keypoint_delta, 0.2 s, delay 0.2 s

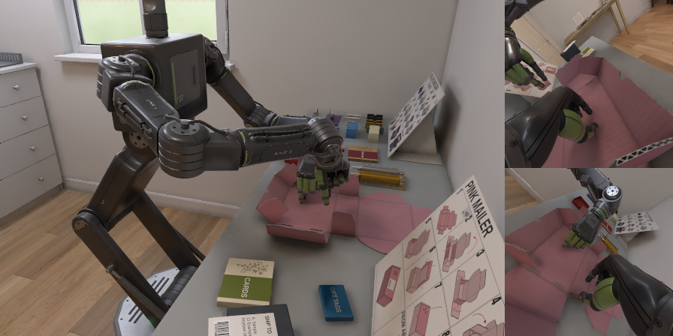R 188 476 845, 11 99 -4, 31 0 95, 11, tips 15 29 125, 15 65 125, 6 43 70, -9 40 64, -22 39 56. L 150 569 1006, -5 98 -17, 29 17 94, 9, tips 15 -30 124, 15 -64 126, 6 -44 74, -10 -40 66, -22 -39 59. Base. Camera 590, 0 42 91, 100 1 0

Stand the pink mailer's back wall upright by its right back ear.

R527541489519496489521497498t500499500i499500500m500500503r500500502l500500503 L500518504506504523492496479t496524502i500499500m500500500r500500500l501500500 B500500500
